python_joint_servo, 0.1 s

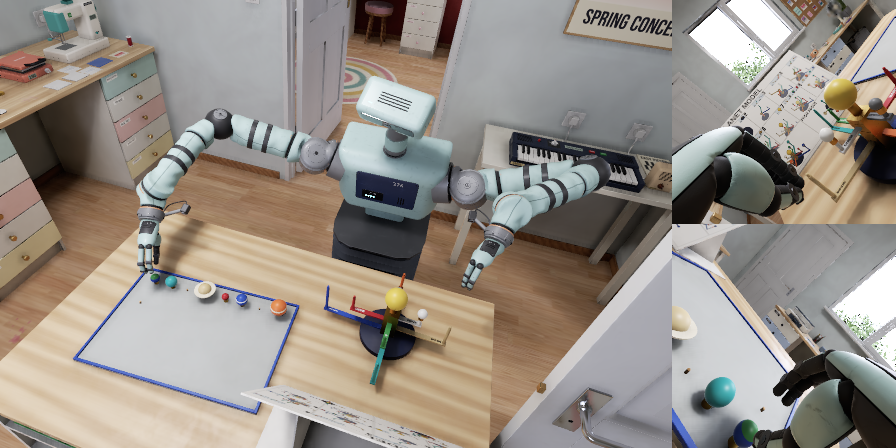R joints 63 107 -62 85 155 -30 -39, 588 -520 71, 33 9 -94, 91 25 34, 34, tips 13 16 104, 20 63 105, 5 63 105. L joints 65 119 -31 140 90 -45 66, 469 254 172, 33 -10 -94, -90 28 -34, 0, tips 13 -35 104, 20 -42 105, 5 -41 105. Torso joints 134. Base. Camera 1153 86 888, -72 -17 -67, -28 96 7
right.servo_j([1.098, 1.863, -1.082, 1.487, 2.702, -0.528, -0.687])
right.gripper.move(0.034)
right.move_thumb(0.013, 0.016, 0.104)
right.move_index(0.020, 0.063, 0.105)
right.move_middle(0.005, 0.063, 0.105)
left.servo_j([1.141, 2.080, -0.547, 2.450, 1.563, -0.788, 1.144])
left.gripper.move(0.000)
left.move_thumb(0.013, -0.035, 0.104)
left.move_index(0.020, -0.042, 0.105)
left.move_middle(0.005, -0.041, 0.105)
torso.move(0.134)
base.move(0.000, 0.000, 0.000)

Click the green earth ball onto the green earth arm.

right.servo_j([1.095, 1.865, -1.082, 1.490, 2.709, -0.525, -0.695])
right.move_middle(0.005, 0.062, 0.106)
left.move_thumb(0.013, -0.038, 0.103)
left.move_index(0.019, -0.040, 0.104)
left.move_middle(0.005, -0.039, 0.104)
